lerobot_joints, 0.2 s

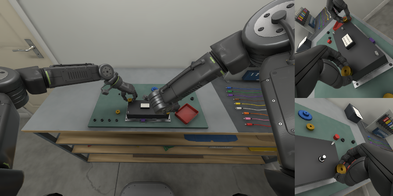R joints 119 9 -138 118 75 -71 151, 455 -101 90, 0 0 -100, 72 -69 0, 19, tips 14 24 104, 20 55 105, 5 55 105, -8 34 53, -17 33 48. L joints 95 37 -113 87 125 -45 -55, 533 98 88, 0 2 -100, -7 100 2, 19, tips 12 -23 104, 20 -54 105, 5 -55 105, -8 -34 53, -18 -33 48. Torso joints 745. Base. Head 0 49. Camera 132 1 562, 66 0 -75, 0 -100 0
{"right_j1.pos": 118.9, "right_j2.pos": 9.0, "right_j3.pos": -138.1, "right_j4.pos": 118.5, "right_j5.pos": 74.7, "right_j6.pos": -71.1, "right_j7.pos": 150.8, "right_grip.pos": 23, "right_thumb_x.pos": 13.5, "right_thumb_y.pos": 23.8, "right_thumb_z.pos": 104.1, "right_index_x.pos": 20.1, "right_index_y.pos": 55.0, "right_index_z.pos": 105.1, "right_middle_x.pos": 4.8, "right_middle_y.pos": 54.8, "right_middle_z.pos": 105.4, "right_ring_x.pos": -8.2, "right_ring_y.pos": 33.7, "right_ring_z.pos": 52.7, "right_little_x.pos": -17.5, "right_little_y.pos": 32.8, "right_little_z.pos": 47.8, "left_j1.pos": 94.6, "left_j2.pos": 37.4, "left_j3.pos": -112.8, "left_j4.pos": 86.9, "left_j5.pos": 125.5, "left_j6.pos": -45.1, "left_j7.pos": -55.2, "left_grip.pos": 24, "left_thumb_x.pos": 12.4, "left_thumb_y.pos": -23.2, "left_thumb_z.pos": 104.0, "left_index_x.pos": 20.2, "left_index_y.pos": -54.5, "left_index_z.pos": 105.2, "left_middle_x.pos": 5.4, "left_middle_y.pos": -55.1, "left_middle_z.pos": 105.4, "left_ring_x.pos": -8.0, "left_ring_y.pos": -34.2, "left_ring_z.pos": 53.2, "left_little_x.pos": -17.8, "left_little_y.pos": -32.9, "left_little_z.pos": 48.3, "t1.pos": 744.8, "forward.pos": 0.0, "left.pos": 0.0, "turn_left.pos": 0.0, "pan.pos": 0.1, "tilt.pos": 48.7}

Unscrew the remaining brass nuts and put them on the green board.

{"right_j1.pos": 119.4, "right_j2.pos": 15.9, "right_j3.pos": -139.6, "right_j4.pos": 125.4, "right_j5.pos": 56.9, "right_j6.pos": -64.9, "right_j7.pos": 137.9, "right_grip.pos": 5, "right_thumb_x.pos": 13.5, "right_thumb_y.pos": 37.2, "right_thumb_z.pos": 100.3, "right_index_x.pos": 19.0, "right_index_y.pos": 48.1, "right_index_z.pos": 103.1, "right_middle_x.pos": 4.8, "right_middle_y.pos": 46.3, "right_middle_z.pos": 102.4, "right_ring_x.pos": -8.2, "right_ring_y.pos": 33.7, "right_ring_z.pos": 50.8, "right_little_x.pos": -17.2, "right_little_y.pos": 33.0, "right_little_z.pos": 46.0, "left_j1.pos": 106.0, "left_j2.pos": 37.2, "left_j3.pos": -128.7, "left_j4.pos": 98.2, "left_j5.pos": 112.9, "left_j6.pos": -24.2, "left_j7.pos": -19.3, "left_grip.pos": 5, "left_thumb_x.pos": 13.7, "left_thumb_y.pos": -36.2, "left_thumb_z.pos": 100.4, "left_index_x.pos": 19.1, "left_index_y.pos": -45.7, "left_index_z.pos": 103.2, "left_middle_x.pos": 5.3, "left_middle_y.pos": -46.3, "left_middle_z.pos": 102.4, "left_ring_x.pos": -8.1, "left_ring_y.pos": -34.2, "left_ring_z.pos": 52.0, "left_little_x.pos": -16.8, "left_little_y.pos": -32.9, "left_little_z.pos": 46.6, "t1.pos": 745.1, "forward.pos": 0.1, "left.pos": 0.1, "turn_left.pos": 0.0, "pan.pos": 0.0, "tilt.pos": 48.7}
